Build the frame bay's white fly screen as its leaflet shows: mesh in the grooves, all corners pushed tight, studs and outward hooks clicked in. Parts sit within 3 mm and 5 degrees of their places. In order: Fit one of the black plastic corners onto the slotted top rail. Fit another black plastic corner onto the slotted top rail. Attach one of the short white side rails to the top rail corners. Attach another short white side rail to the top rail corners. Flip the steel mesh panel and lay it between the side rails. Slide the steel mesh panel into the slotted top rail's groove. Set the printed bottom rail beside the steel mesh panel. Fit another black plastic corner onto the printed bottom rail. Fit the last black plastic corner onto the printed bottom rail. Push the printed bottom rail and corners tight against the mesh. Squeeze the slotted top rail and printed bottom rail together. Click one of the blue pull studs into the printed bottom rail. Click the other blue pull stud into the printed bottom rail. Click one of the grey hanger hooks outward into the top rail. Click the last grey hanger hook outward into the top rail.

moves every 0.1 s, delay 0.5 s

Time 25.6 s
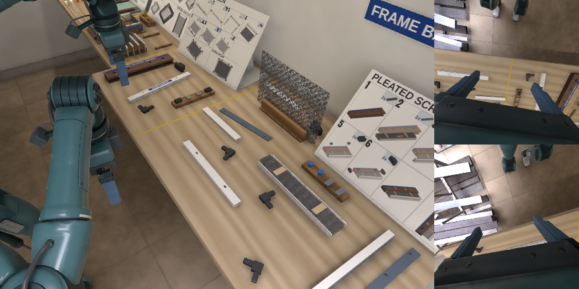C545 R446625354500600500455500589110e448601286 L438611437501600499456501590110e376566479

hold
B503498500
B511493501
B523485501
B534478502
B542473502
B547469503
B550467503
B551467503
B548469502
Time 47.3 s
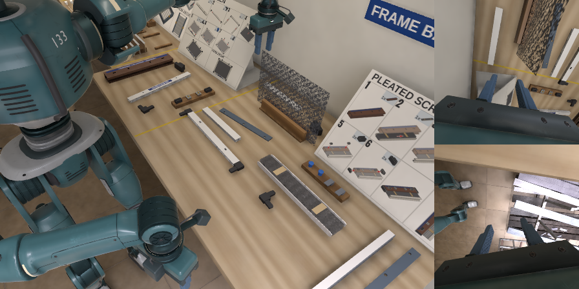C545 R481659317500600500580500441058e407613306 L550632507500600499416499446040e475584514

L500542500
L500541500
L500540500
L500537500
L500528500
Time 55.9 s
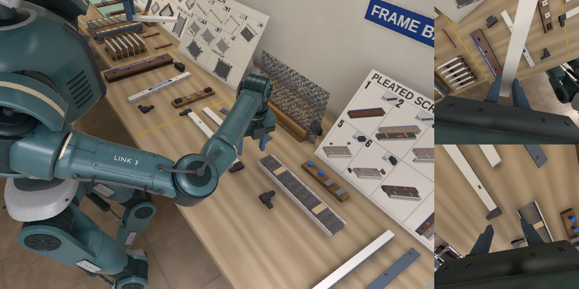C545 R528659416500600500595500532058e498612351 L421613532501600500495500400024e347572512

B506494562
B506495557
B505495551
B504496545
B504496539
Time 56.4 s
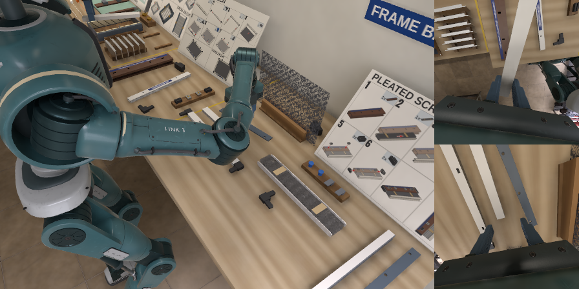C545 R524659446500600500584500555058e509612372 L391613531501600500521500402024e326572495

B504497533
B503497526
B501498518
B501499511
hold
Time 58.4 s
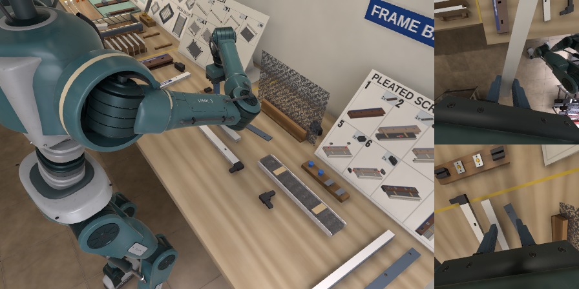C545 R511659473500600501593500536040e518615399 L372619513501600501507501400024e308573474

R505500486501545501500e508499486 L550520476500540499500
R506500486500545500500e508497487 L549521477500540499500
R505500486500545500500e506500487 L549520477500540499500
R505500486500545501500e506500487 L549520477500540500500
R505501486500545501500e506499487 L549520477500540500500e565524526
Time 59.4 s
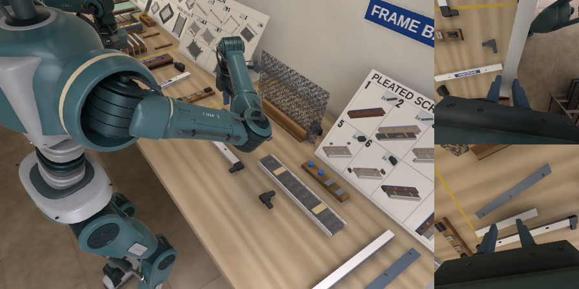C545 R516659458500600500535501406040e523618385 L422641487500600500402500480024e348591513

R505502487500541500500e503500487 L545521479500537500500
R504505489500536500500 L540520481500532499500
R502514492500524500500 L528522486500523499500
R501522496500513500500 L517524492499514500500
R501521499500506500500 L507520497499506500500
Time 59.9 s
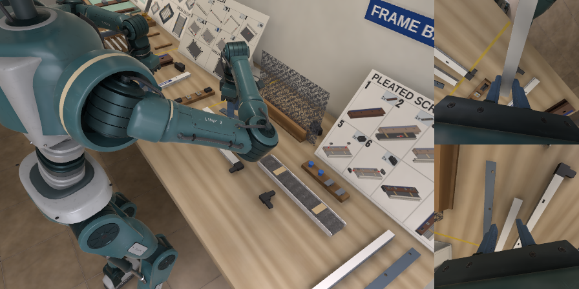C545 R519659450499600500446500416040e526618376 L450653473500600500419500559024e389603516

R500516499 L502514499500502499500
R500508500 L500507500
hold
R500500500
hold
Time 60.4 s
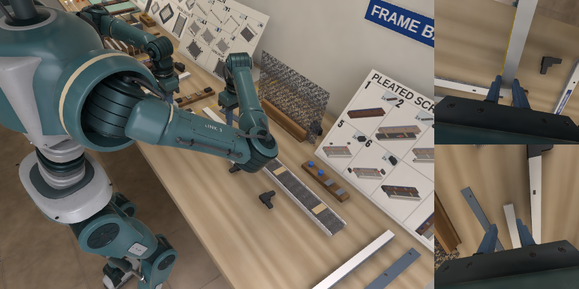C545 R520667447499600500418500443040e525622372 L464665466500600499447501584024e403608511

hold
L499500500500500501500
hold
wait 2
R498503498
R497506497
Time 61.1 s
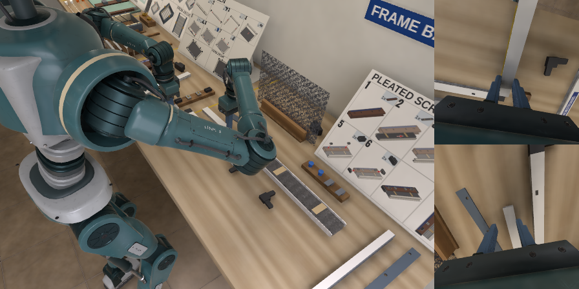C545 R520669446500600500418500443040e524622372 L464667466501600500447501585024e403608511

R496509495500499500500
R496510495
R498512497
R499514499
R500512500
R500508500
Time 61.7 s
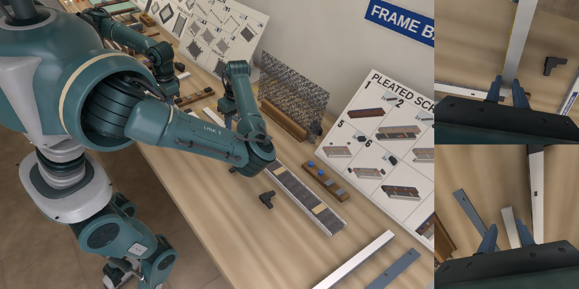C545 R519671445500600500418500443040e524623370 L464667466501600500447500585024e403608511

R500504500
hold
hold
R500500500500500500460
hold
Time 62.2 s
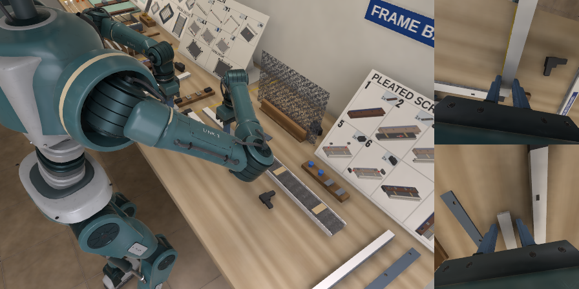C545 R518677444500600500418500443040e523625369 L464667466501600500447500585024e403608511

hold
hold
hold
hold
hold
hold
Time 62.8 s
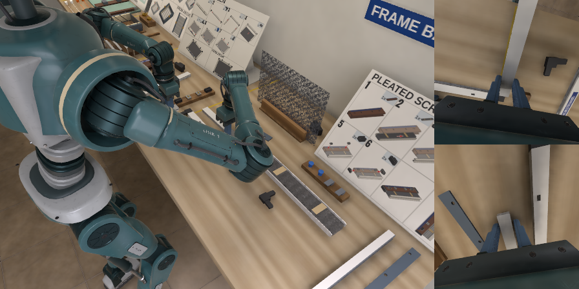C545 R518677444500600500418500442024e523625369 L464667466501600500447500585024e403608511

R500493500 L499498500
R500483500
R500469500 L499503499
R501460498500499500500 L499511499
R505462489500494501500 L499518500
R510470476500488501500 L500520500
R516480460500479500500 L500515499
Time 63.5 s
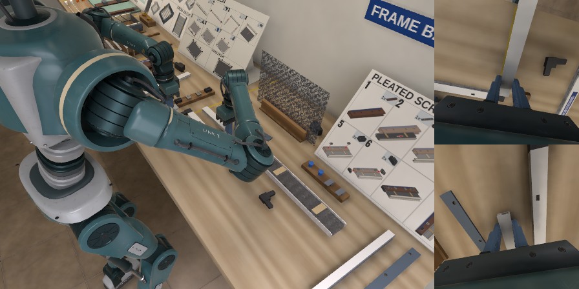C545 R518674444500600500418500442023e523624369 L463666466501600500447500585024e403608511

R522486447500472500500 L500509499
R524489441500469501500
R525489440500469500500 L500501500
R525489440500468500500
R522489442499469500500
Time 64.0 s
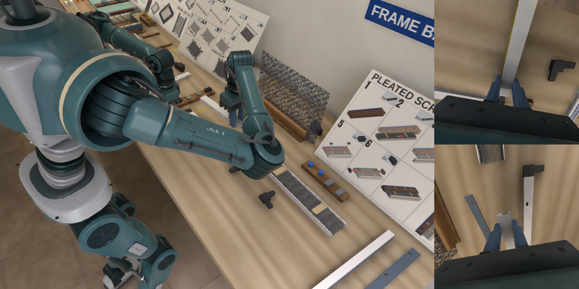C545 R521658437499600501427500432023e527618365 L463674466500600500447500585024e402611510

R510493454499471500500
R494499470500472500500
R471507488500471500500
R452514501500471500500
R444517508500472500500
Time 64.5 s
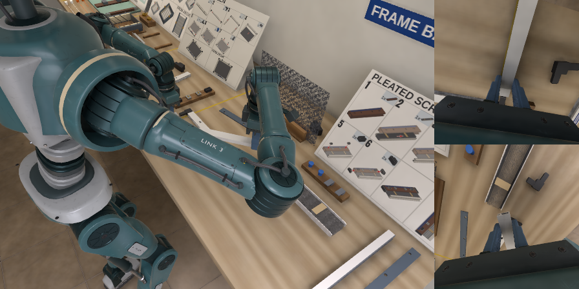C545 R533652405499600501476501403023e528604333 L463675466501600500447500585024e402612509

R446518510500473500500
R459522507500480500500
R474528504500488501500
R487533502500494501500
R496535500
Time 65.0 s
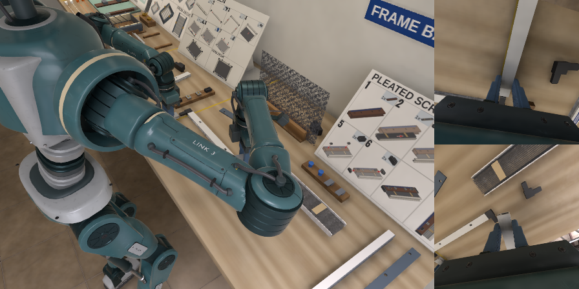C545 R517655396500600501534501406023e524598321 L463675466500600500447500585024e402612509

R500528499
R500518500
R500508500
hold
R500500500
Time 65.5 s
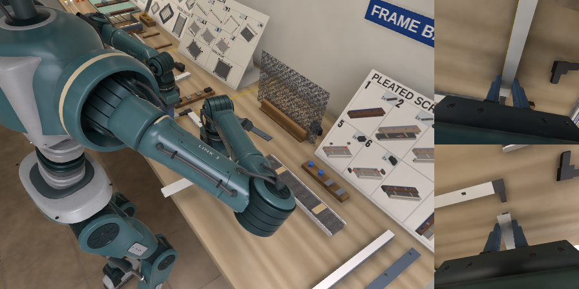C545 R504671399499600501554501416023e523608326 L463675466501600500447500585024e402612509

hold
hold
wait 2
R501500501 L501501500
R503501501500499500500 L502502501
R504503502 L502504501500501500500
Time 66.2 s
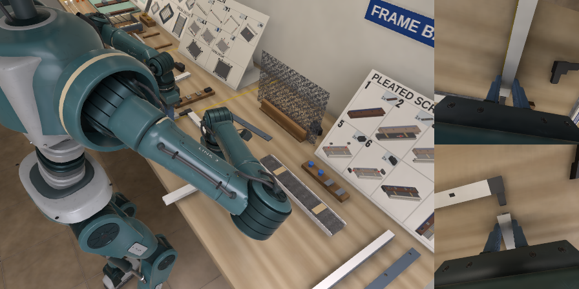C545 R504676399499600501553501415023e522610326 L463675466501600500447500585024e402612509

R504503502500499499500 L502504502
R503503502 L502503502
R503503502 L502502501
R504502502 L503502502
R504501502 L504502503
R505501503 L505502504
R507501504 L506501504
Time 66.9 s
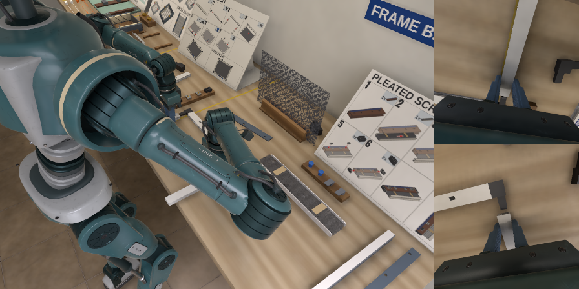C545 R506677400500600501554501416023e522611327 L464677466501600500448500585024e403613509

R508501505 L507501505
R509501506 L508501505
R509501506 L508501505
R509501506 L508501505
R507501504 L506501505
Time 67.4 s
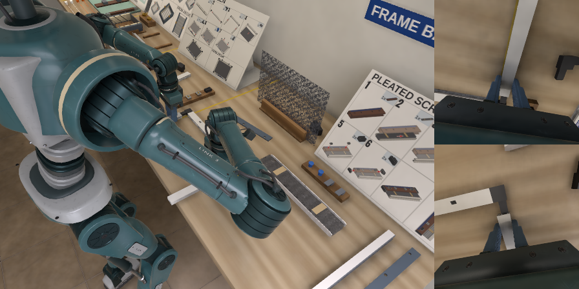C545 R508677401499600501555501416023e523611328 L466677468501600500448500585024e404612509

R505501503 L504501503
hold
L501501501
hold
hold
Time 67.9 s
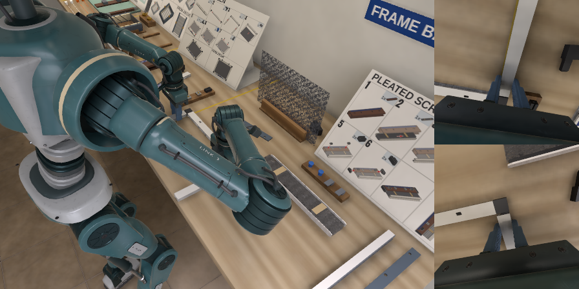C545 R512677404499600501554501416023e523612330 L470677470501600500448501585024e406612508

R503501502 L503501502
R506501504 L506501504
R512501508e504498506 L512501508
R517501511e504500509 L516501511
R520500513 L519501513
R521500513 L521501514
R520500513 L520501513
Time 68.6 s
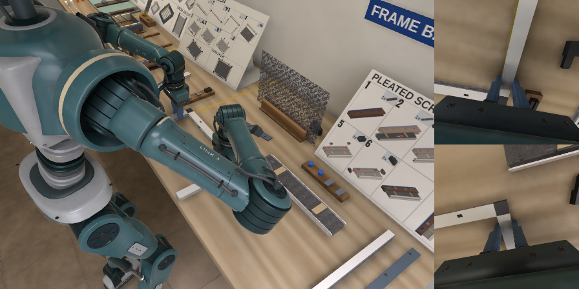C545 R513677405500600501555501416023e523612330 L472677471501600500448501585024e407612508

R518500512 L518501512
R513500509 L513501509
R509500506 L508501506
L504501503
R501500501
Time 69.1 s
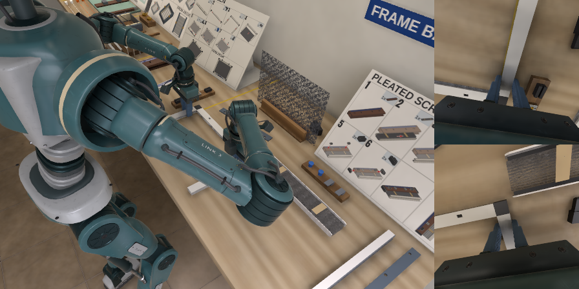C545 R523677410499600501554501416023e525613336 L481677477501600500448501585024e413610505

hold
hold
hold
hold
R500500500500501499500
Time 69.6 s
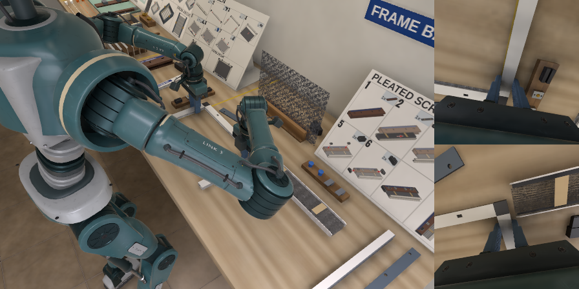C545 R528677414500600501555501416023e526614338 L486677480501600500447501585024e416610504

hold
L500501500500499500500
hold
hold
R500501501500500500515 L500501500500500500515
R500501501500500500509 L500501500500500500510
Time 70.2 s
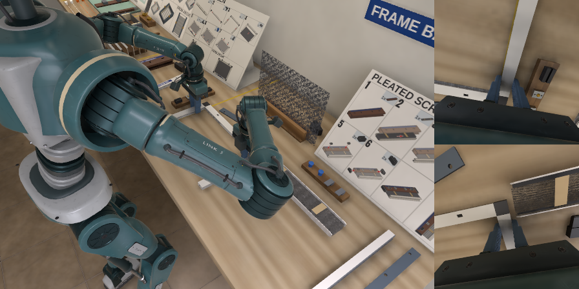C545 R528677414500600501554500416023e526614338 L486677480501600500447501585024e416610504

L500501500
hold
hold
hold
hold
hold
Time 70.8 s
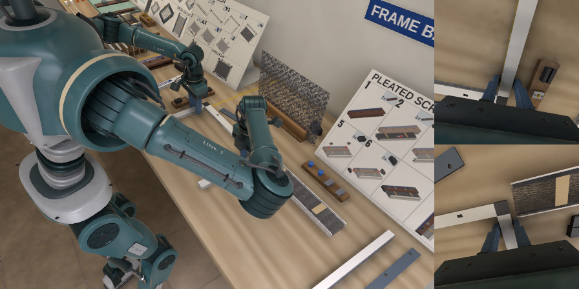C545 R528677414500600500554500416032e526614339 L486677480501600500447501585039e415610504

R500499500 L500499500
R500492500 L500496500
R501483500500500500507 L500490500
R501470500 L500481500
R502459501501499501500 L500474500
R506455507503493502500 L500470501
